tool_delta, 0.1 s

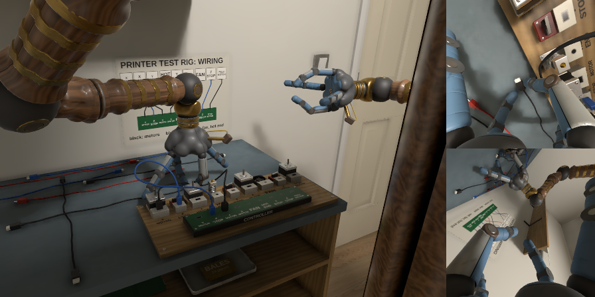R 234 198 982, -99 0 -15, 0 -100 0, 23, tips 0 -21 179, 146 0 157, 0 21 179, -146 0 158. L -95 444 834, -1 100 0, 70 1 -72, 25, tips 0 22 179, 146 0 157, 0 -23 179, -146 0 158. Base. Camera 451, 0 37 93, 100 -1 0

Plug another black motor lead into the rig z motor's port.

R500500500500500500501t500500500i500500501m500501500r499500500 L500500501500500500490t500495500i500500500m500505500r500500500 B500500500
